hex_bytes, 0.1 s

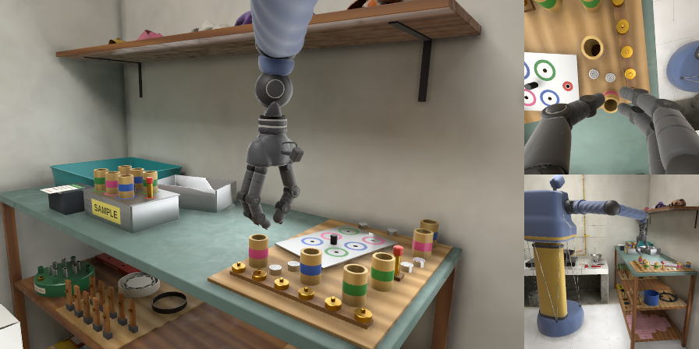R 21 239 766, 0 100 0, -81 0 -58, 22, tips 0 -23 177, 15 22 178, -15 22 178. Base. Camera 372, 0 19 98, 100 -2 0

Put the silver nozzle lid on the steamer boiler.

8567AE801800800800DA9800800800800800800800800800800800800
